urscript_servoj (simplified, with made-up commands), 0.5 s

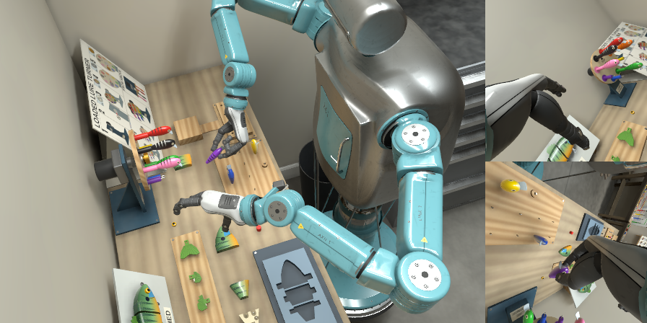R joints 118 40 -122 132 56 -36 -32, 440 -78 161, 79 6 -62, -41 79 -45, 4, tips 15 34 124, 16 61 125, 7 45 63. L joints 83 67 -73 124 47 -39 44, 535 186 264, 45 -25 -86, -74 43 -51, 96, tips 15 12 123, 21 -106 124, 4 -106 125. Torso joints 332. Base. Camera 550 783 1182, -13 -61 -78, -95 29 -8
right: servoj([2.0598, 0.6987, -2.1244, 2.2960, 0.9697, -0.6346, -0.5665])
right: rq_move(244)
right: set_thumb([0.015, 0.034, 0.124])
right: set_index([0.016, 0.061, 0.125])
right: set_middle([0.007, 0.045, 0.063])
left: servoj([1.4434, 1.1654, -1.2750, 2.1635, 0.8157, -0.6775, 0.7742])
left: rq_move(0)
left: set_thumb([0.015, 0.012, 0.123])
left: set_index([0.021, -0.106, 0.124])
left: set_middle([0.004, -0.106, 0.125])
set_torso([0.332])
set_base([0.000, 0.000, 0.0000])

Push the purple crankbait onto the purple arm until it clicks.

right: servoj([1.4951, 0.7609, -1.8264, 2.3000, -0.0647, -0.8454, -0.0657])
right: rq_move(255)
right: set_thumb([0.017, 0.047, 0.120])
right: set_index([0.018, 0.049, 0.121])
